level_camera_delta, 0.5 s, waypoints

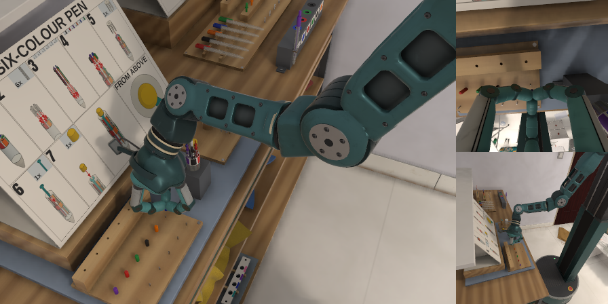R -115 707 528, 1 100 0, 85 -1 52, 2, tips 0 -8 136, 8 5 137, -9 5 137. Base. Camera 760, 0 73 69, 100 0 0

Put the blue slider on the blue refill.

R522428512502563492498t500504497i493496494m507496494 B500500500
